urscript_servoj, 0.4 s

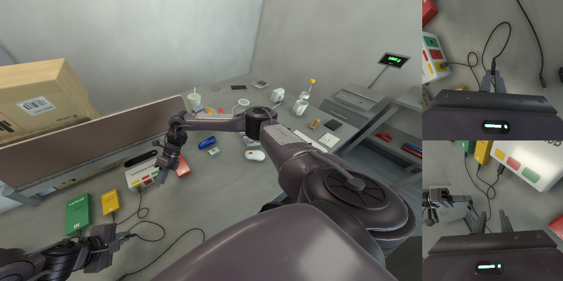R joints 71 31 -86 78 -65 29 101, 469 -9 108, -32 65 -69, 45 -54 -71, 28. L joints 85 71 -118 129 -39 -18 16, 363 168 61, 22 -35 -91, -84 41 -36, 8. Torso joints 707. Base. Camera 122 -42 667, 57 -37 -74, -54 -84 0
servoj([1.2459, 0.5448, -1.5012, 1.3531, -1.1394, 0.5149, 1.7608]) # right
rq_move(189) # right
servoj([1.4757, 1.2410, -2.0543, 2.2537, -0.6767, -0.3104, 0.2846]) # left
rq_move(237) # left
set_torso([0.707])
set_base([0.000, 0.000, 0.0000])

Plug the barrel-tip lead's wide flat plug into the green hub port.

servoj([1.2461, 0.5475, -1.4993, 1.3585, -1.1396, 0.5132, 1.7633]) # right
servoj([1.4216, 1.0309, -2.0557, 2.0798, -0.3553, -0.2414, -0.0246]) # left
rq_move(255) # left
set_base([0.000, 0.000, 0.0003])
